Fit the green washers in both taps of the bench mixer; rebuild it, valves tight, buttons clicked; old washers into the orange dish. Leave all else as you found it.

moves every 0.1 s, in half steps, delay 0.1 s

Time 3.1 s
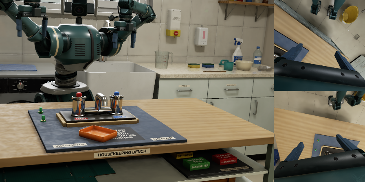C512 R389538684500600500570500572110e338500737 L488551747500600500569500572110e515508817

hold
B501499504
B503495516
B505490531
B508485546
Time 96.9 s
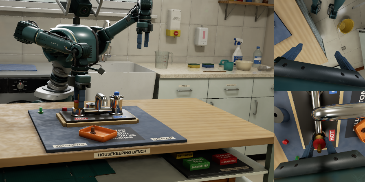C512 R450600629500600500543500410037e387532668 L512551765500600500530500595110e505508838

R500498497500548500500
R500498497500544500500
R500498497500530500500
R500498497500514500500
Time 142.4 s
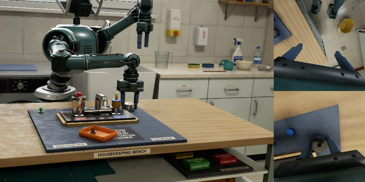C512 R499612679501600500593499538058e425561665 L512551765500600500530500595110e505508838

hold
R500490500
R500466500
R499438496500510500500
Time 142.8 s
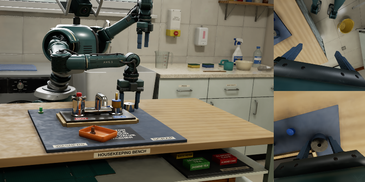C512 R499609679501600500593499538060e425561665 L512551765500600500530500595110e505508838

R495416488500534500500e500468497
R488412471498554501500
R479422444501562502500
R472438424501562502500
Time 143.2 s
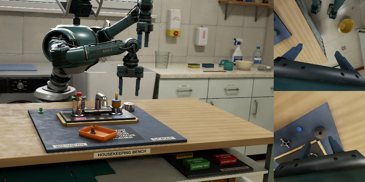C512 R497591672500600500600500504060e424554664 L512551765500600500530500595110e505508838

R466454414500560500500
R463462408498558501500
R462466406498558501500
R467486415499560498500
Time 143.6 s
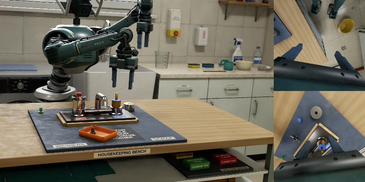C512 R489582653500600500592500460060e419552664 L512551765500600500530500595110e505508838

R479532442499564498500
R488566468498562501500
R494576487498550501500e482512497
R497564497498534501500
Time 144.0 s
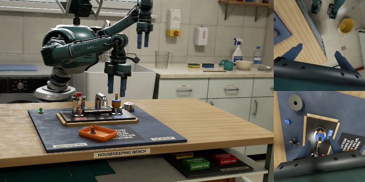C512 R486593644500600500566500425060e415554663 L512551765500600500530500595110e505508838

R500546500500516500500
R501530502
hold
R500502500
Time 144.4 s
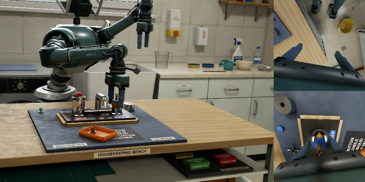C512 R486600644500600500560500420060e414556663 L512551765500600500530500595110e505508838

hold
hold
R500500500500500500460
R500500500500500500460
R500500500500500500460
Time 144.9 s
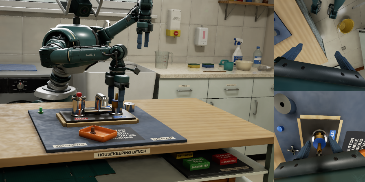C512 R486600644500600500560500420050e414556663 L512551765500600500530500595110e505508838

R500500500500500500460
R500500500500500500460
hold
R498500501500494500500
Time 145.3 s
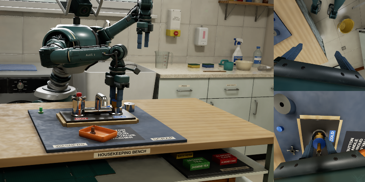C512 R486600644500600500560500420037e414556663 L512551765500600500530500595110e505508838

R500500503500480500500
R500500503500464500500
R500500503500448500500
R500500503500436500500
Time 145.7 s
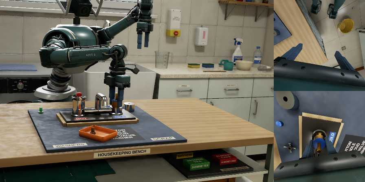C512 R486600644500600500577500436037e414556663 L512551765500600500530500595110e505508838

R500500503500424500500
R498500504500412500500
R498500504502402499500
R498500504502394499500
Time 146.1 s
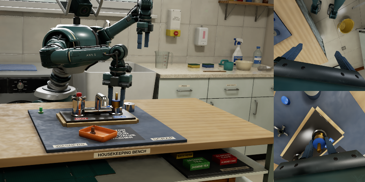C512 R487600644500600500600500493037e414556663 L512551765500600500530500595110e505508838

R495500504502392499500e496494498
R495500504502390499500
R495500504503390500500
R493500504503390500500
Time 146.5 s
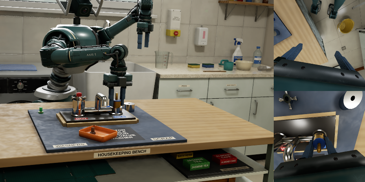C512 R487599644500600499574500567037e414556663 L512551765500600500530500595110e505508838

R493500504503392500500
R491500502503392500500
R491500502503390500500e496494498
R491500502503390500500e496492498
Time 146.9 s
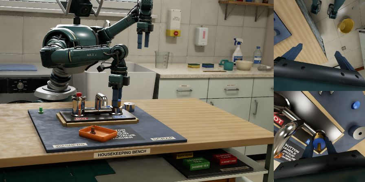C512 R487599644501600499502501600037e414555663 L512551765500600500530500595110e505508838

R490500501503392500500e494498500
R492500499504392502500e497498500
R490500498503392503500
R490500498501392502500
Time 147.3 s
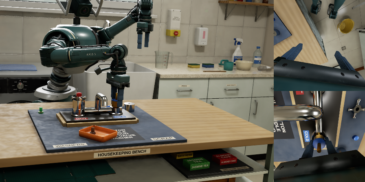C512 R487599645501600499429501571037e414555663 L512551765500600500530500595110e505508838

R492500497501392502500
R492500497501392502500
R493500495501392502500
R493500495500392503500
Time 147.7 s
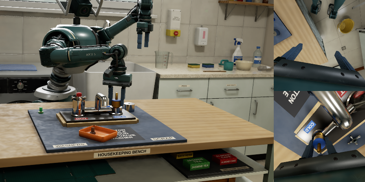C512 R487599645501600500400501498037e413555663 L512551765500600500530500595110e505508838

R495500494498392501500e499492498
R495500494500408500500
R496500495498450501500
hold
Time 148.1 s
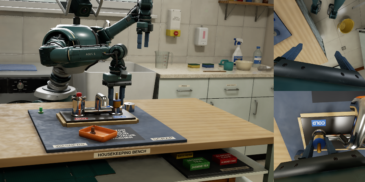C512 R486599645500600500420500441037e413554663 L512551765500600500530500595110e505508838

hold
R500500500500500500500
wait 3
R500500500500500500510
hold
hold
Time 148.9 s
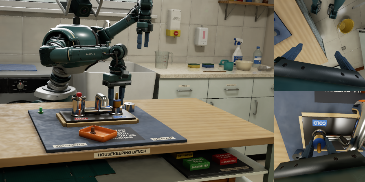C512 R486599645500600500420500440041e413554663 L512551765500600500530500595110e505508838

hold
hold
R499500498498526501500
R499500496498570501500
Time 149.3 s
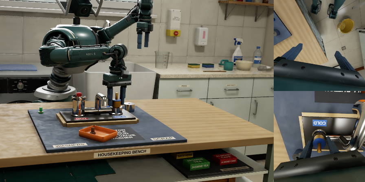C512 R486599645500600500416500446047e413554663 L512551765500600500530500595110e505508838

R499500496500596500500
R499500498500604500500
R500500500500604500500
R500500500500604503500
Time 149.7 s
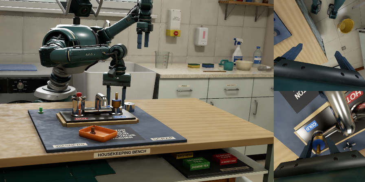C512 R486599644500600500402500518047e413555663 L512551765500600500530500595110e505508838

R500500500500606503500e500496500
R500500500500606500500
R500500500499604498500
R500500500498604501500
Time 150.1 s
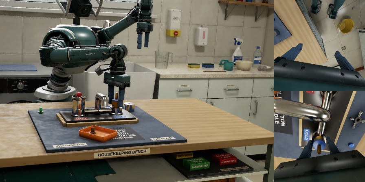C512 R486599644500600500443500582047e413555663 L512551765500600500530500595110e505508838

R500500500498604501500
R500502500500606500500
R500500500500606500500e502496499
R500498500500604500500
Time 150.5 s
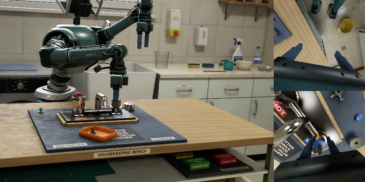C512 R486599644500600500518500598047e414555663 L512551765500600500530500595110e505508838

R500498500500604500500
R500502500500606500500
R500502500498606501500
R501500502498604501500
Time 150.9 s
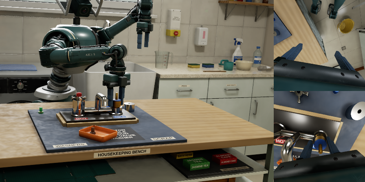C512 R486599644500600500582500557047e413556663 L512551765500600500530500595110e505508838

R500500500500604500500e502496499
R500500500500604500500
R500498500500606500500
R500500500500606500500
